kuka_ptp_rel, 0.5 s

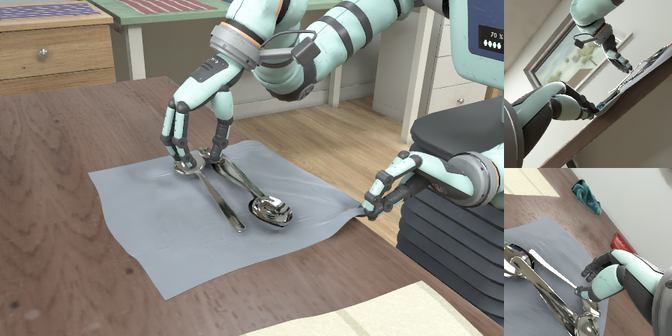R joints 71 16 -25 93 62 -129 89, 625 -37 48, 0 0 -100, 100 2 0, 19, tips 12 23 105, 18 55 105, 4 55 105. L joints 53 48 -79 134 -15 -116 131, 481 102 8, 85 -5 -52, -53 0 -85, 0, tips 7 -42 103, 20 -41 105, 3 -54 104. Torso joints 121. Base. Camera 820 452 290, -42 -79 -44, -88 47 1

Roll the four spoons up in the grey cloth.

R: PTP_REL {A1 -0.97, A2 0.62, A3 -0.22, A4 0.39, A5 -0.70, A6 1.30, A7 -0.83}
R: GRIP(19.0)
